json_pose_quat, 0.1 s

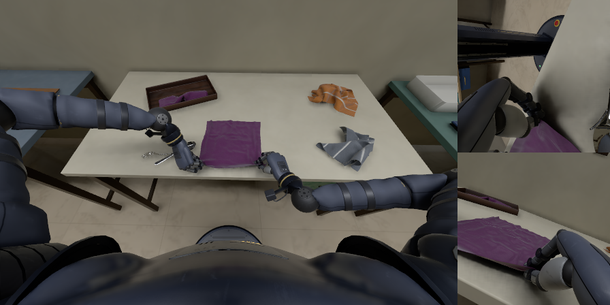R 415 -120 863, 44 41 -80, 87 4 49, 0, tips 16 40 125, 23 49 125, 5 48 124, -10 42 59, -22 41 52. L 416 118 865, 26 -58 -77, 94 -4 35, 0, tips 12 -46 123, 24 -49 125, 7 -56 127, -10 -42 58, -22 -41 52. Base. Head 0 57. Camera 120 0 1401, 54 0 -84, 0 -100 0
{"right": {"position": [0.415, -0.120, 0.863], "rotation": [0.034, 0.618, 0.720, 0.313], "gripper": 0.000, "thumb": [0.016, 0.040, 0.125], "index": [0.023, 0.049, 0.125], "middle": [0.005, 0.048, 0.124], "ring": [-0.010, 0.042, 0.059], "little": [-0.022, 0.041, 0.052]}, "left": {"position": [0.416, 0.118, 0.865], "rotation": [0.323, 0.714, 0.614, -0.095], "gripper": 0.000, "thumb": [0.012, -0.046, 0.123], "index": [0.024, -0.049, 0.125], "middle": [0.007, -0.056, 0.127], "ring": [-0.010, -0.042, 0.058], "little": [-0.022, -0.041, 0.052]}, "base": [0.000, 0.000, 0.000], "head": [0.000, 1.001]}

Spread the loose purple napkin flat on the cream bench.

{"right": {"gripper": 0.020, "thumb": [0.015, 0.028, 0.125], "index": [0.024, 0.065, 0.126], "middle": [0.006, 0.065, 0.125], "ring": [-0.010, 0.041, 0.066], "little": [-0.021, 0.039, 0.059]}, "left": {"position": [0.416, 0.118, 0.866], "gripper": 0.020, "thumb": [0.015, -0.028, 0.125], "index": [0.025, -0.064, 0.126], "middle": [0.006, -0.065, 0.125], "ring": [-0.010, -0.040, 0.065], "little": [-0.021, -0.039, 0.059]}}
